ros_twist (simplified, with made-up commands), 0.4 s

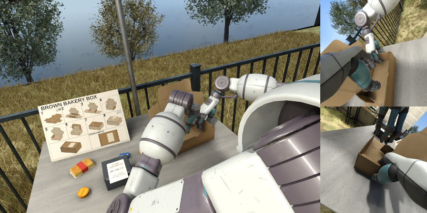R 744 -113 28, 0 3 -100, -3 100 3, 4, tips 23 70 149, 29 93 154, 6 94 153. L 672 33 130, 20 2 -98, -62 78 -11, 53, tips 21 -17 154, 30 -90 155, 6 -90 155. Base. Camera -52 454 722, 82 -30 -49, -40 -91 -10

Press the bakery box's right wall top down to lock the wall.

right_twist: {linear: {x: 0.000, y: 0.000, z: 0.000}, angular: {x: 0.00, y: 0.00, z: 0.00}}
right_gripper: {position: 0.000}
right_thumb: {thumb_x: 0.000, thumb_y: 0.000, thumb_z: 0.000}
right_index: {index_x: 0.000, index_y: 0.000, index_z: 0.000}
right_middle: {middle_x: 0.000, middle_y: 0.000, middle_z: 0.000}
left_twist: {linear: {x: -0.046, y: -0.178, z: -0.039}, angular: {x: -0.34, y: -0.03, z: 0.57}}
left_gripper: {position: 0.053}
left_thumb: {thumb_x: 0.000, thumb_y: 0.000, thumb_z: 0.000}
left_index: {index_x: 0.000, index_y: 0.000, index_z: 0.000}
left_middle: {middle_x: 0.000, middle_y: 0.000, middle_z: 0.000}
cmd_vel: {linear: {x: 0.000, y: 0.000}, angular: {z: 0.000}}
